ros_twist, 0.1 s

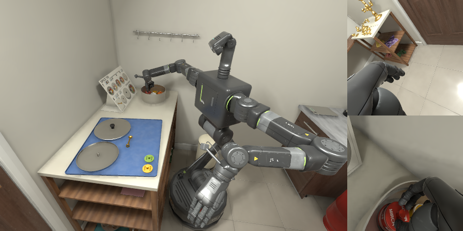R 208 -758 62, 1 0 -100, -49 -87 0, 25, tips 15 27 124, 24 67 126, 6 66 125, -10 40 65, -22 40 59. L 376 451 168, 0 0 -100, -94 -34 0, 96, tips 15 12 123, 21 -106 124, 4 -106 125, -13 -107 122, -28 -104 102. Base. Camera 620 681 747, -37 -75 -55, -91 41 5

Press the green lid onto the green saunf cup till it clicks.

right_twist: {linear: {x: 0.005, y: 0.006, z: -0.003}, angular: {x: 0.00, y: 0.00, z: 0.00}}
right_gripper: {position: 0.024}
right_thumb: {thumb_x: 0.000, thumb_y: 0.000, thumb_z: 0.000}
right_index: {index_x: 0.000, index_y: 0.000, index_z: 0.000}
right_middle: {middle_x: 0.000, middle_y: 0.000, middle_z: 0.000}
right_ring: {ring_x: 0.000, ring_y: 0.000, ring_z: 0.000}
right_little: {little_x: 0.000, little_y: 0.000, little_z: 0.000}
left_twist: {linear: {x: 0.000, y: 0.000, z: 0.000}, angular: {x: 0.00, y: 0.00, z: 0.00}}
left_gripper: {position: 0.096}
left_thumb: {thumb_x: 0.000, thumb_y: 0.000, thumb_z: 0.000}
left_index: {index_x: 0.000, index_y: 0.000, index_z: 0.000}
left_middle: {middle_x: 0.000, middle_y: 0.000, middle_z: 0.000}
left_ring: {ring_x: 0.000, ring_y: 0.000, ring_z: 0.000}
left_little: {little_x: 0.000, little_y: 0.000, little_z: 0.000}
cmd_vel: {linear: {x: 0.000, y: 0.000}, angular: {z: 0.00}}
